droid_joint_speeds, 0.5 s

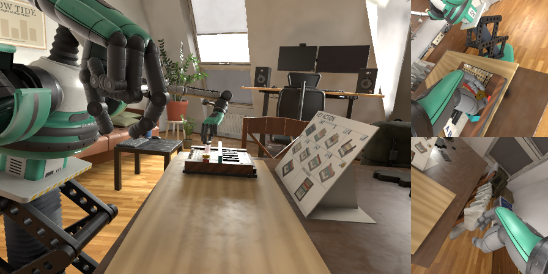R joints 145 97 -93 123 -90 92 -154, 419 -383 304, 1 0 -100, 100 -1 1, 22, tips 15 28 124, 24 65 125, 6 65 125, -10 40 66, -22 39 59. L joints 116 78 -111 62 124 -109 -130, 408 537 91, 0 -1 -100, 44 90 -1, 18, tips 19 -32 124, 25 -64 125, 5 -65 125, -10 -43 56, -22 -42 51. Torso joints 159. Base. Camera 545 -659 352, -12 97 -20, 99 14 5

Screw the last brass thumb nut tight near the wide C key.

[0.00, 0.00, 0.00, 0.00, 0.00, 0.00, 0.00, 0.77, 0.000, 0.000, 0.000, 0.000, 0.000, 0.000, 0.000, 0.000, 0.000, 0.000, 0.000, 0.000, 0.000, 0.000, 0.000, 0.00, 0.00, 0.00, 0.01, 0.00, 0.00, 0.00, 0.63, 0.001, 0.039, 0.005, 0.002, -0.032, 0.003, 0.000, -0.029, 0.004, 0.000, 0.000, 0.006, -0.001, 0.001, 0.005, 0.000, 0.000, 0.000, 0.000]
